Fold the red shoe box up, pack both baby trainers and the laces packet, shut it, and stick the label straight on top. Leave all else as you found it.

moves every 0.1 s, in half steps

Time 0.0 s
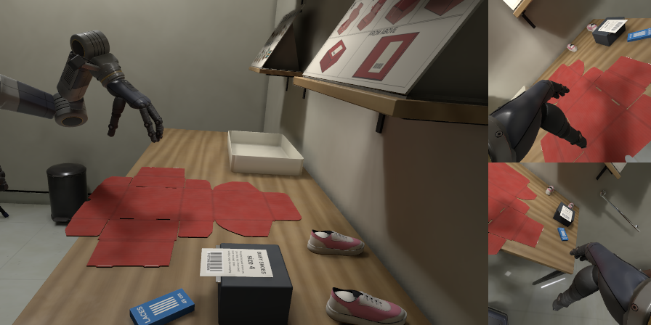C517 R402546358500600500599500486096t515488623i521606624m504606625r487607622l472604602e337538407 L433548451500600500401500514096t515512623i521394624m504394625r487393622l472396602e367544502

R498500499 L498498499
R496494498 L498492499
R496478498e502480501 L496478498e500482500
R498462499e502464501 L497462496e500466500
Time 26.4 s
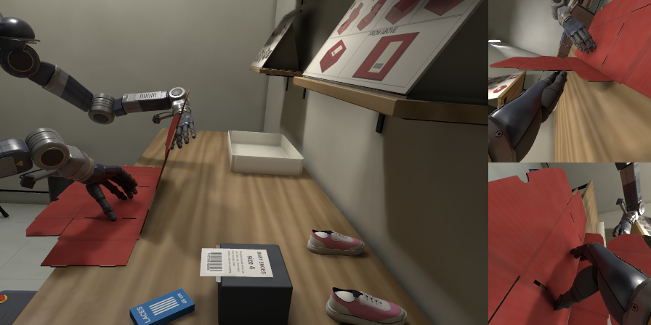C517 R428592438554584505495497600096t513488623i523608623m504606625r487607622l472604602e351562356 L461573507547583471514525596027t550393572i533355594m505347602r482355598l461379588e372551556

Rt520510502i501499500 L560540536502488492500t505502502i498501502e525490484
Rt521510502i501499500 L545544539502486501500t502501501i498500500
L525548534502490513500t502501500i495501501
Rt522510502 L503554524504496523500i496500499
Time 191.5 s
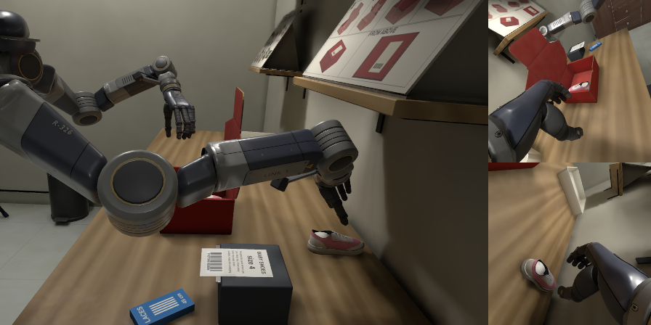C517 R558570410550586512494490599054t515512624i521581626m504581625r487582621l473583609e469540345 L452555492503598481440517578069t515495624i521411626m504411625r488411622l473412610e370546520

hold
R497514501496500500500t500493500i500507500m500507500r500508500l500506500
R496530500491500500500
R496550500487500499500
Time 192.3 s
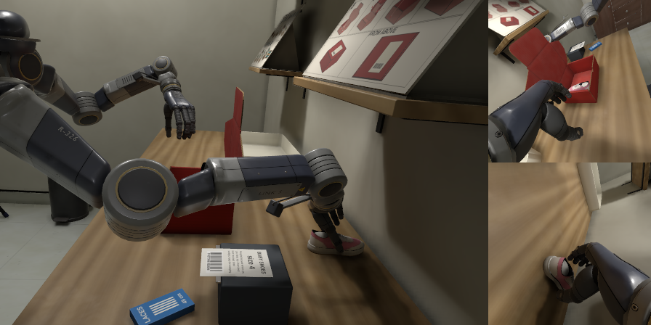C517 R557588410550587503493500600068t515505624i521588626m504588625r487589621l473588610e468544348 L452555492503598481440517578069t515495624i521411626m504411625r488411622l473412610e370546520

R498518499
hold
hold
hold
R496498498t500508500i500493500m500492500r500491500l499495500
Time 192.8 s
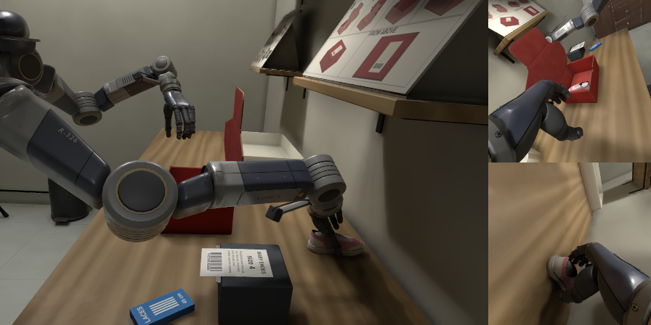C517 R557589410550587504493500600068t515505624i521588626m504588625r487589621l474587610e468545349 L452555492503598481440517578069t515495624i521411626m504411625r488411622l473412610e370546520

Rt500512500i500489500m500488500r500488500l499491500
Rt500511500i500489500m500488500r500488500
Rt500510500i500489500m500488500r500488500
Rt500510500i500487500m500488500r500488500l499494499
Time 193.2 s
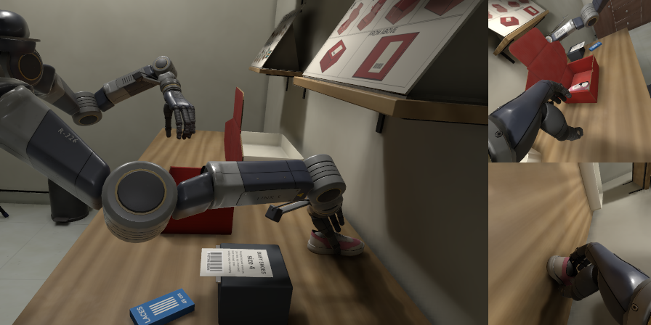C517 R557589409550587504493500600042t515518625i521576626m504574625r487575622l473578610e468545349 L452555492503598481440517578069t515495624i521411626m504411625r488411622l473412610e370546520

Rt500510500i500492500m500495500r500493500l500491499
Rt500500499i500498500m501500500r500494500l500490500
Rt501505498i500497498m501500499l500494500
Rt501510498i500494498m500497499
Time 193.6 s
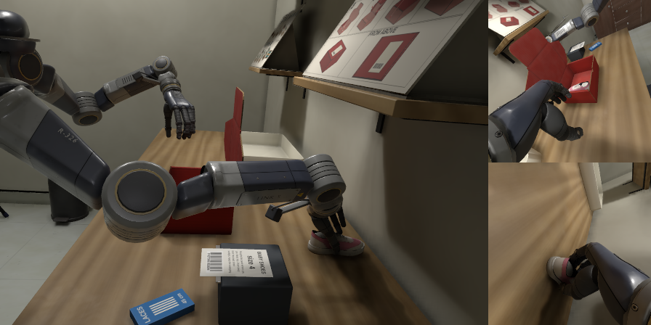C517 R557589409550587504493500600035t515520624i521571626m504570625r487565622l472568609e468545349 L452555492503598481440517578069t515495624i521411626m504411625r488411622l473412610e370546520

Rt502514497i500492498m500496499
hold
Rt501514497i500491498m500495499r500499500l500498500
R498492499
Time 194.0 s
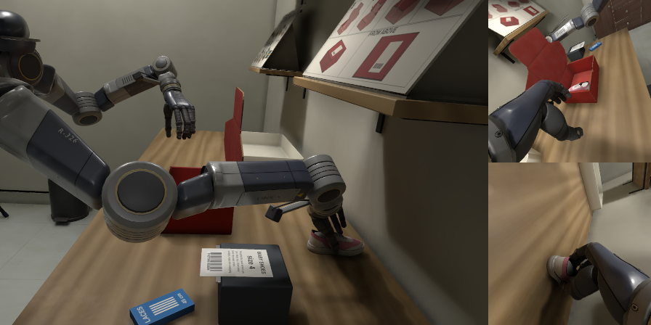C517 R557589409550587504493500600032t516523624i521570625m504569625r487565622l472566609e467545349 L452555492503598481440517578069t515495624i521411626m504411625r488411622l473412610e370546520

R498480499i499490498r500498500e506488494
R498464499503500499500
R498450499505500498500
R497440496511500501500
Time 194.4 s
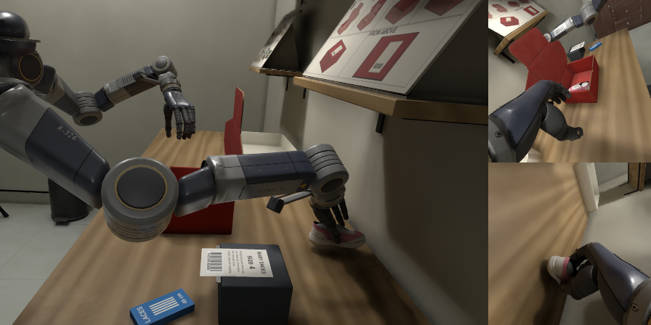C517 R557584410550587505493499600031t515523624i521569625m504568625r487563622l472565609e468543346 L452555492503598481440517578069t515495624i521411626m504411625r488411622l473412610e370546520

R497434496517500502500
R497436496522500501500
R497446496524500502500
R497460496520500502500
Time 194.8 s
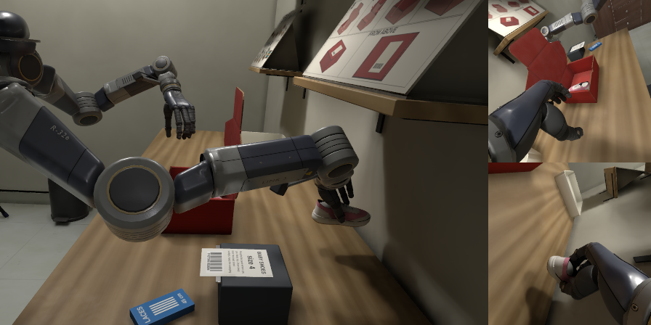C517 R557569409549585518493483598031t515523624i521569625m504568625r487563622l472565609e468542344 L452555492503598481440517578069t515495624i521411626m504411625r488411622l473412610e370546520

R497472496513500501500
R497484496509500500500
R498492499
Rt499513497i500492498
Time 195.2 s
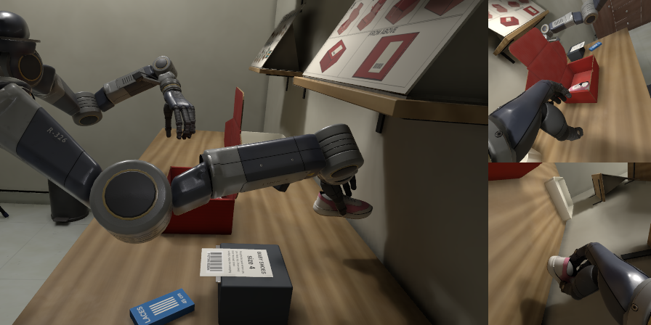C517 R557565409548584525493476597031t515523624i521569625m504568625r487563622l472565609e468543343 L452555492503598481440517578069t515495624i521411626m504411625r488411622l473412610e370546520

hold
hold
R484498491r501498499
R467496482498500499500e483516468
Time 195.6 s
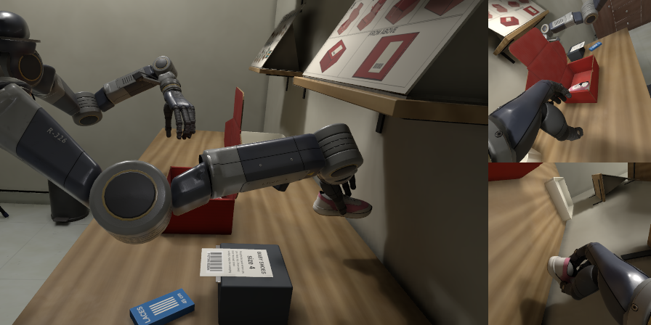C517 R556565409548584524493476597031t515523624i521569625m504568625r487563622l472565609e467543342 L452555492503598481440517578069t515495624i521411626m504411625r488411622l473412610e370546520

R444496469496500498500e471526450
R426494459496500500500
R417494452496498500500
R412494449496498500500
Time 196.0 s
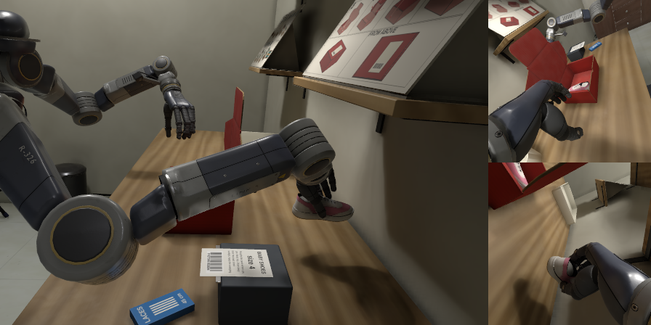C517 R542564400549584522492479597031t515523624i521569625m504568625r488563621l472565609e458551330 L452555492503598481440517578069t515495624i521411626m504411625r488411622l473412610e370546520

R409496450495498502500e443534450
R409494450495498502500e441530454
R409494450495498502500e439530462
R407496453495498502500e439530471
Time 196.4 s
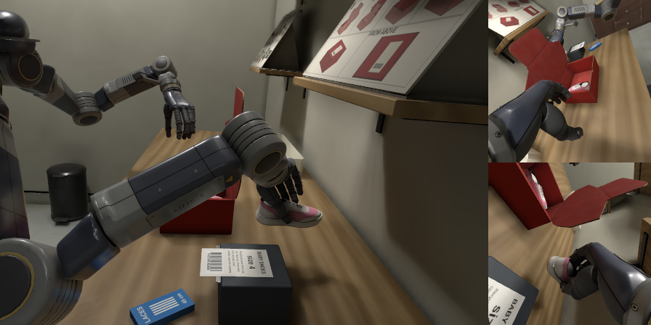C517 R525563391549585520492482598031t515523624i521569625m504568625r488563621l472565609e444559320 L452555492503598481440517578069t515495624i521411626m504411625r488411622l473412610e370546520

R404496463495498502500e437530477
R403498474493498501500e438530484
R399498485e439530494
R397498491495498502500
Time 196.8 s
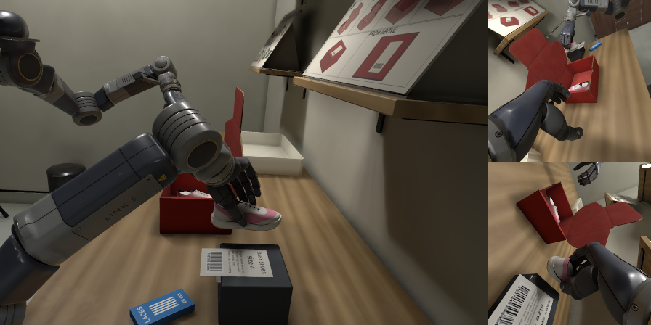C517 R501563383549585516490486599031t515523624i521569625m504568625r488563621l472565609e429566316 L452555492503598481440517578069t515495624i521411626m504411625r488411622l473412610e370546520

R401500498493498501500
R407500508
R425498527495498502500
R450498550493498501500
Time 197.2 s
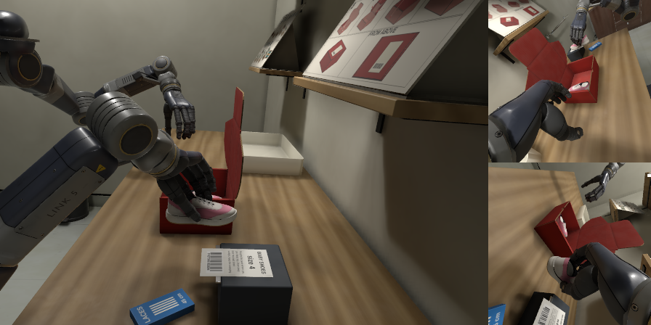C517 R481563385550586513489491599031t515523624i521569625m504568625r488563621l472565609e419573319 L451555492503598481440517578069t515495624i521411626m504411625r488411622l473412610e370546520

R472498576493498501500t501513497m501495498r500499500
R487498593e573478513
R494496602496498500500
R496496603496498500500
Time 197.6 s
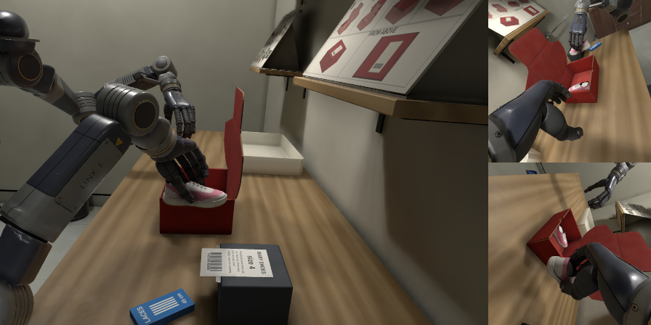C517 R478563402549587510489495599031t515523624i521569625m505568625r488563622l472565609e434569323 L452555492503598481440517578069t515495624i521411626m504411625r488411622l473412610e370546520

R496494603496498498500
R495498600496500498500
R497510588496500498500
R498528570498498499500
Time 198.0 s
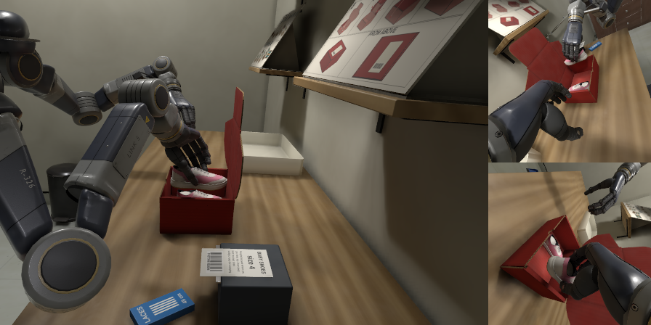C517 R477563426550587507488499599031t515523624i521569625m505568625r488563622l472565609e451563336 L452555492503598481440517578069t515495624i521411626m504411625r488411622l473412610e370546520

R498554545
R500576521500500500500e463532500
R500582504
R498576499
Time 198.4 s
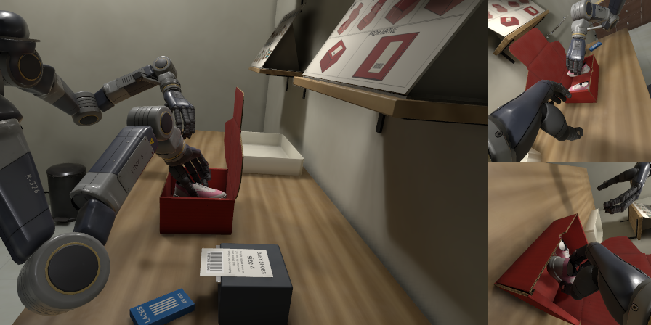C517 R477578433549587506487500599031t515523624i521569625m505568625r488563622l472565609e445569338 L452555492503598481440517578069t515495624i521411626m504411625r488411622l473412610e370546520

R498558499
R499540497
R499524497
R498512499
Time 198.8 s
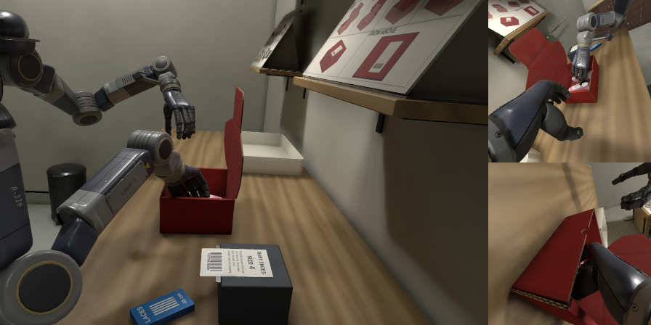C517 R477588433549587506487500599031t515523624i521569625m505568625r488563622l472565609e437573337 L452555492503598481440517578069t515495624i521411626m504411625r488411622l473412610e370546520

R498504499
hold
R499500497
hold
Rt500509498i500494499m500497499
Rt500503500i500498500m500499500
Rt500499500i500501500m500501500r500501500l500501500
Rt500498500i500502500m500502500r500503500l500503500
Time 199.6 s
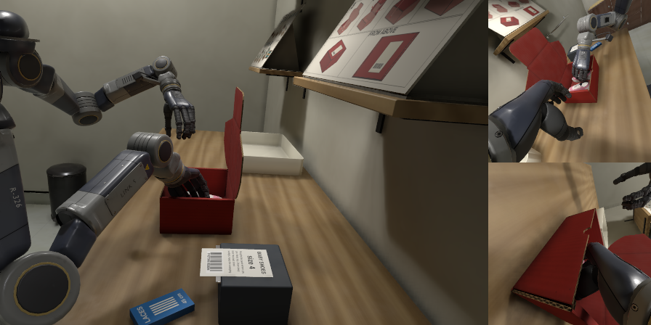C517 R477589433550587507487500599034t515521624i521570626m505569625r488563622l472565609e437574337 L452555492503598481440517578069t515495624i521411626m504411625r488411622l473412610e370546520

Rt500497500i500503500m500503500r500504500l500504500
Rt500496500i500504500m500504500r500505500l500505500
Rt500491500i500510500m500511500r500512500l500513500
Rt500494500i500508500r500513500l501512500
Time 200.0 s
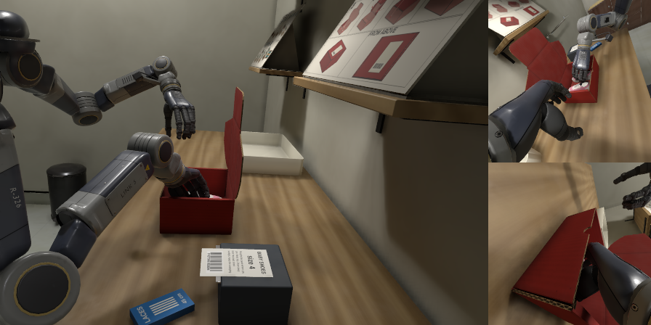C517 R477589433549587506487500599049t515514624i521578626m505577625r488573622l472576610e437574336 L452555492503598481440517578069t515495624i521411626m504411625r488411622l473412610e370546520

Rt500496500r500512500l500510500
Rr500506500l500505500
hold
hold
R498496499
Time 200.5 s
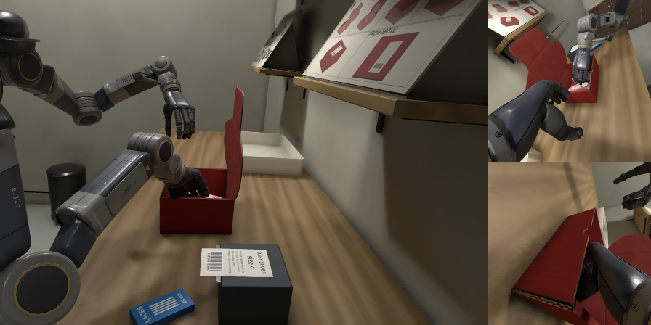C517 R477589433549587506487500599054t515512624i521581626m505581625r488582622l473584610e437574336 L452555492503598481440517578069t515495624i521411626m504411625r488411622l473412610e370546520

R498484499
R498468499
R498446499
R499426497
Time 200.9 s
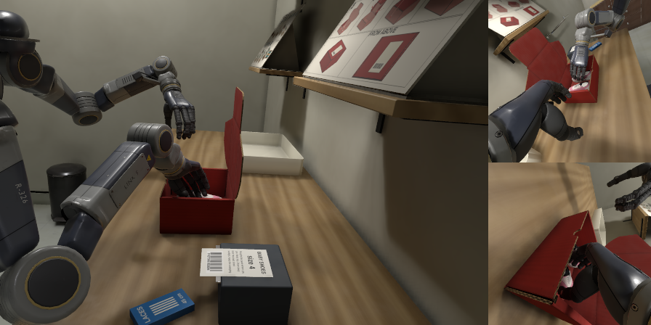C517 R477582433550587507487500599054t515512624i521581626m505581625r488582622l473584610e441571338 L452555492503598481440517578069t515495624i521411626m504411625r488411622l473412610e370546520

R498416495
R497416489501502503500e557454509
R494430474504508509500
R491448458506512515500
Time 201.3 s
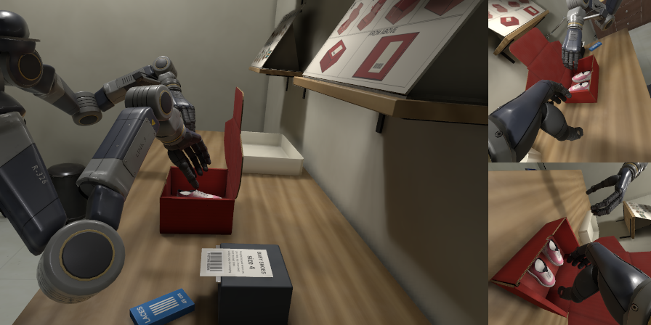C517 R476565430547588506490498599054t515512624i521581626m505581625r488582622l473584610e452563339 L452555492503598481440517578069t515495624i521411626m504411625r488411622l473412610e370546520

R487466445509516521500
R486480435510518524500
R484486430512520525500
R484488430511520526500
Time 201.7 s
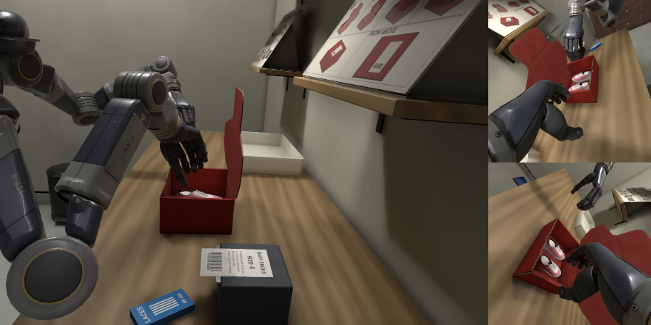C517 R473559417532594508504490599054t515512624i521581626m505581625r488582622l473584610e445566333 L452555492503598481440517578069t515495624i521411626m504411625r488411622l473412610e370546520

R484488430511520526500
R484486430509520525500
R484486430509520525500
R486488430511520526500e463510475
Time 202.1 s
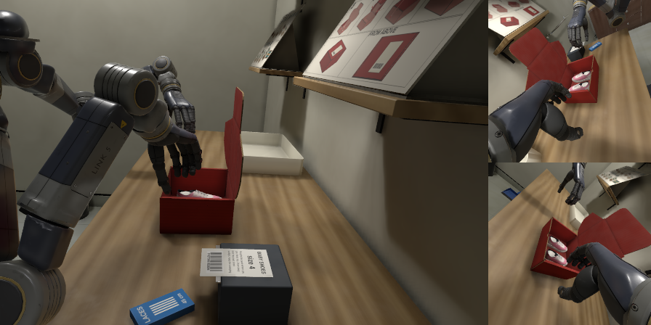C517 R469557402515598513522484596054t515512624i521581626m505581625r488582622l473584610e436570328 L452555492503598481440517578069t515495624i521411626m504411625r488411622l473412610e370546520

R487488433510518524500e464508478
R487490440508516523500e470506484
R490492456506512517500e478500486
R493494471503508511500e486496483
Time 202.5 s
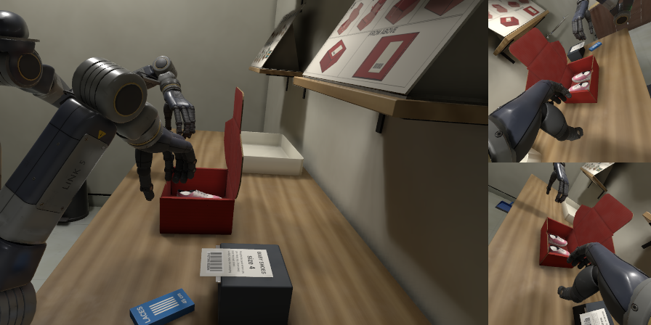C517 R466554389501598519536482592054t515512624i521581626m505581625r488582622l473584610e428572324 L452555492503598481440517578069t515495624i521411626m504411625r488411622l473412610e370546520

R494498485e495496488
hold
R498500499500500500500
R500498500
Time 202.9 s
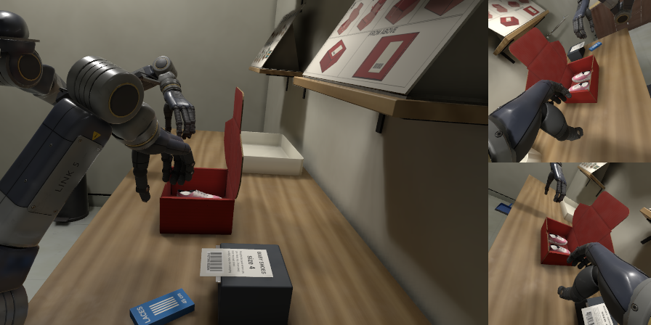C517 R465554388499598519538482591054t515512624i521581626m505581625r488582622l473584610e427571322 L452555492503598481440517578069t515495624i521411626m504411625r488411622l473412610e370546520

B500501499
B496506491
B490516475
B483528458
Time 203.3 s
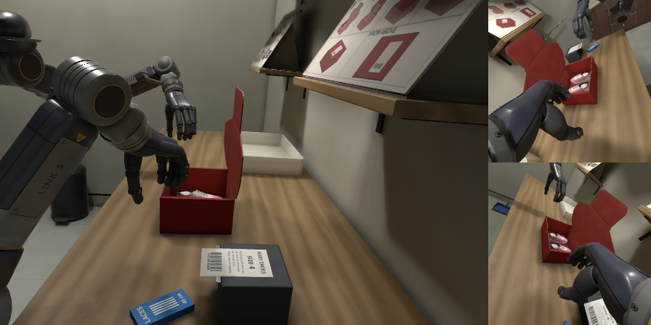C517 R461555385499598520543482589054t515512624i521581626m505581625r488582622l473584610e422571322 L453555490502598481444517581069t515495624i521411626m504411625r488411622l473412610e371546522

B479537446
B476542439
B475543436
B477540439
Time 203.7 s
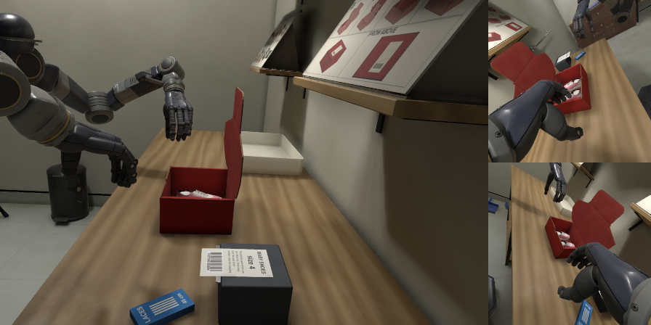C517 R441554381503598519556482581054t515512624i521581626m505581625r488582622l473584610e391571325 L450554486499598480459518589069t515495624i521411626m504411625r488411622l473412610e377546531

B481534448
B486525462
B492514478
hold
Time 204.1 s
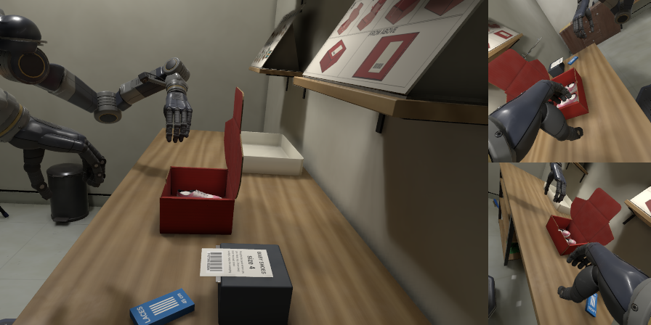C517 R428554380506598518566483573054t515512624i521581626m505581625r488582622l473584610e371571330 L450555483497598481470518594069t515495624i521411626m504411625r488411622l473412610e383546536

hold
hold
hold
hold
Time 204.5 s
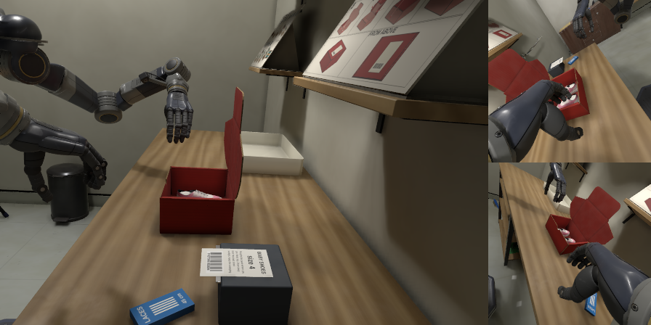C517 R429554379505598519566482573054t515512624i521581626m505581625r488582622l473584610e371571330 L451555482497598481470517594069t515495624i521411626m504411625r488411622l473412610e383546535

hold
hold
hold
R505502496500506500500t500498500i500503500m499503500r500503500l500503500
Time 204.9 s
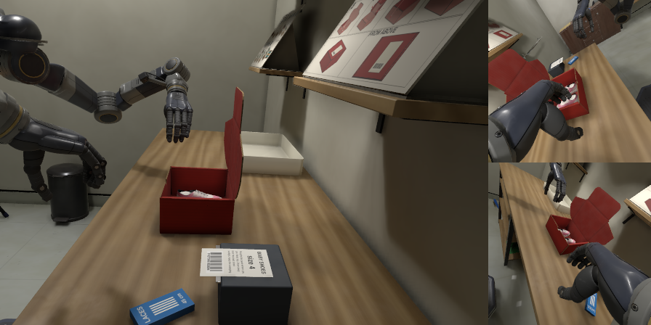C517 R429554379505598519566483573054t515512624i521581626m505581625r488582622l473584610e371571330 L450555482497598481470517594069t515495624i521411626m504411625r488411622l473412610e383546536

R510504494499512502500t500493500i500508500m499507500r500507500l500505500
R517506489499520502500r500507500
R524508486499530502500l500502499
R529510484498534504500l500502499
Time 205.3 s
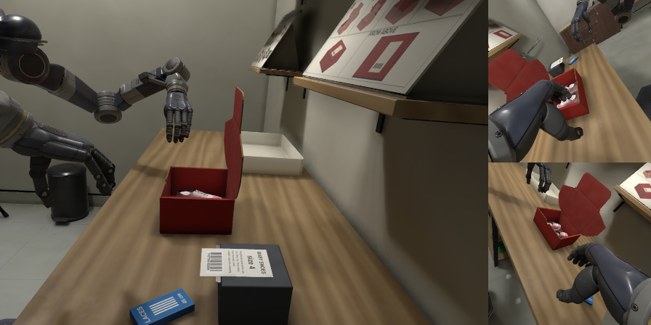C517 R434556377507598517579484560068t515506624i521588626m504588625r487589622l473588610e371572331 L450555482497598481470517594069t515495624i521411626m504411625r488411622l473412610e383546536

R532512483498536504500
R533512482498536504500
R533512482498536504500l499504499
R533512482498536504500
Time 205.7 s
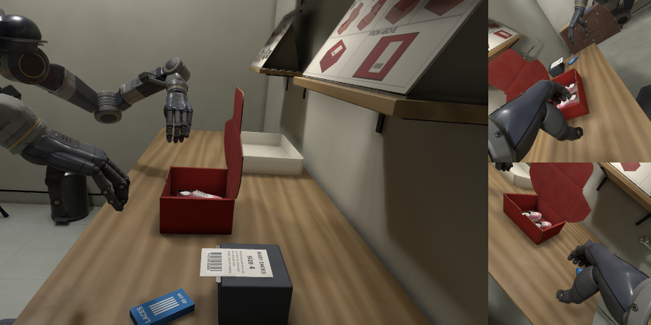C517 R441559373507599514591488539068t515505624i521589626m504588625r487589622l473588610e373572332 L450555482497598481470517594069t515495624i521411626m504411625r488411622l473412610e383546536

R532512483498536504500
R532512483498536504500e516492495
R533512482498536504500
R533512482498536504500
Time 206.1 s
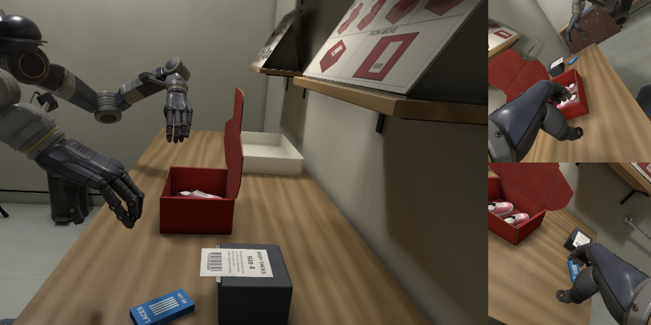C517 R449562369507599510599492509068t515505624i521589626m504588625r487589622l472591609e376571332 L450555482497598481470517594069t515495624i521411626m504411625r488411622l473412610e383546536

R533512482498538504500
R533510482496538503500
R532510483496536503500
R532512483497536505500
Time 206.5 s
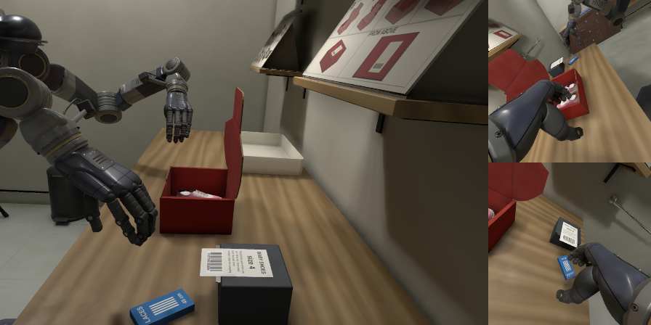C517 R457565365507600506598495481068t515505624i521589626m504588625r487589622l472591609e382570332 L450555482497598481470517594069t515495624i521411626m504411625r488411622l473412610e383546536

R533512482497536505500
R533512482498536504500
R533512482498536504500e533484502
R533512482498536504500e535482503
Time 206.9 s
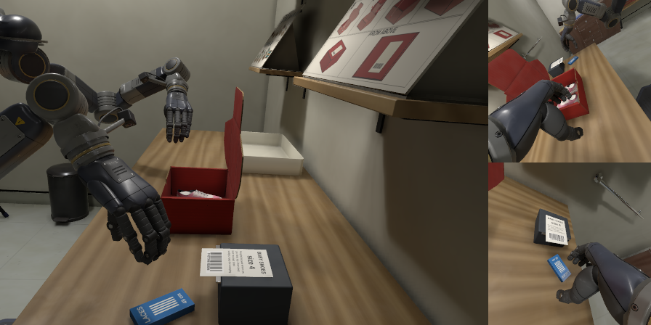C517 R465568360504600503589498454068t515505624i521589626m504588625r487589622l472591609e390567333 L450555482497598481470517594069t515495624i521411626m504411625r488411622l473412610e383546536

R533512482498536504500e537484507
R533512482498536504500
R533510482498536504500
R532510483498534504500
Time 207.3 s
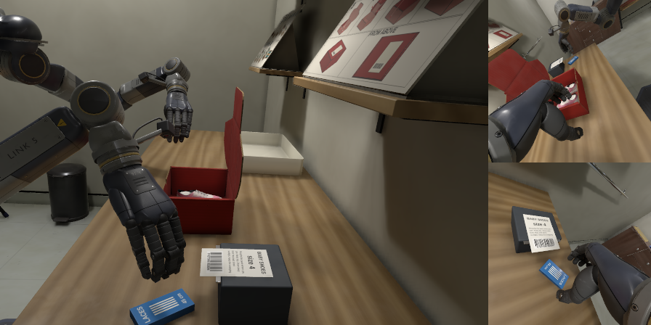C517 R472571356501600501573500432068t515505624i521589626m504588625r487589622l472591609e398563335 L450555482497598481470517594069t515495624i521411626m504411625r488411622l473412610e383546536

R528510486496530503500
R520508488497524501500
R512504491499516502500
R505502496
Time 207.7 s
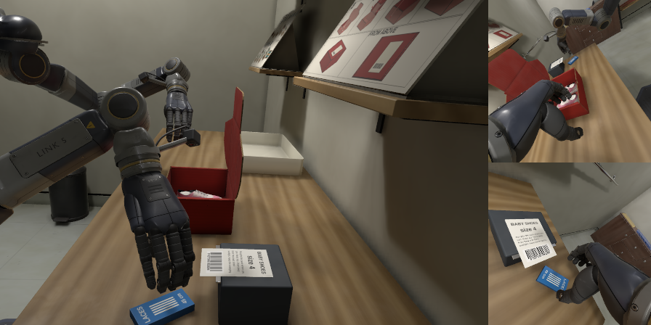C517 R477572354500600500562500421068t515505624i521589626m504588625r487589622l472591609e403561338 L450555482497598481470517594069t515495624i521411626m504411625r488411622l473412610e383546536

hold
hold
R497514501
R497532501
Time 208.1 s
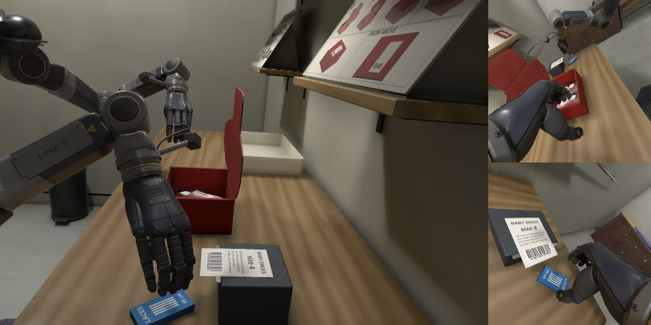C517 R477575354500600500562500421068t515505624i521589626m504588625r487589622l472591609e403561338 L450555482497598481470517594069t515495624i521411626m504411625r488411622l473412610e383546536

R497552501e476520503
R497564501e470524504
R497562501e474524506
R497548501
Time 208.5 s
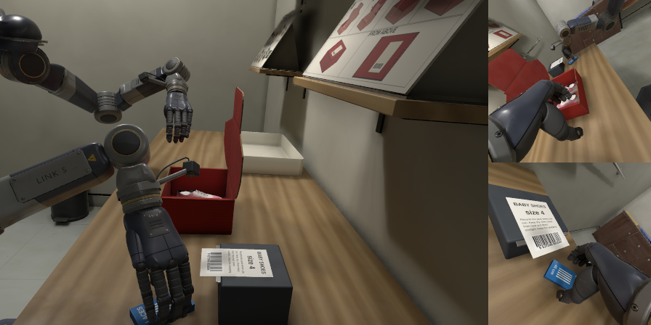C517 R477588355500600500562500421068t515505624i521589626m504588625r487589622l472591609e397566340 L450555482497598481470517594069t515495624i521411626m504411625r488411622l473412610e383546536

R498530499
R498516499
hold
hold
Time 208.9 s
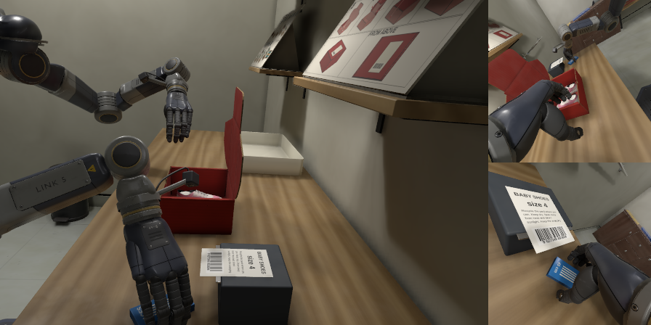C517 R477591354500600500562500421068t515505624i521589626m504588625r487589622l472591609e395568340 L450555482497598481470517594069t515495624i521411626m504411625r488411622l473412610e383546536

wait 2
Rt500505500i500496500m500496500r500496500l500496501
Rt500513500i500489500m500488500r500488500l500488500
Rt500513500i500489500m500488500r500488500l500489500
Rt500511500i500489500m500488500r500488500l500491499
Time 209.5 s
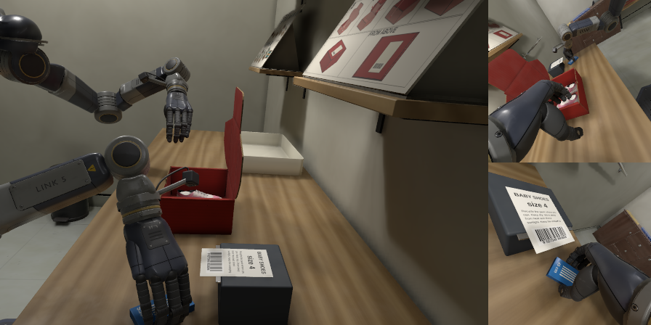C517 R477591355500600500562500421045t515517624i521578626m504577625r488578622l473579609e395568340 L450555482497598481470517594069t515495624i521411626m504411625r488411622l473412610e383546536

Rt500508500i500495500m500495500r500495500
Rt500497500i500494500m501500500r500495500l500495500
Rt500501499i500498499m501499499r500495500l500495500
Rt500507499i500497499m500498499r500499500
